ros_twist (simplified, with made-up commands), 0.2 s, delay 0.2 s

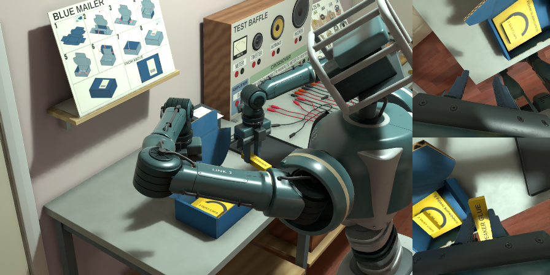R 435 -167 928, -1 -1 -100, -28 -96 1, 29. L 435 177 1022, 0 1 -100, -72 -70 -1, 50. Base. Camera -376 1104 1858, 53 -68 -50, -79 -61 -1

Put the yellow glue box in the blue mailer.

right_twist: {linear: {x: 0.067, y: 0.215, z: -0.046}, angular: {x: -0.01, y: -0.03, z: 0.47}}
right_gripper: {position: 0.026}
left_twist: {linear: {x: 0.000, y: 0.000, z: 0.000}, angular: {x: 0.00, y: 0.00, z: 0.00}}
left_gripper: {position: 0.050}
cmd_vel: {linear: {x: 0.000, y: 0.000}, angular: {z: 0.00}}
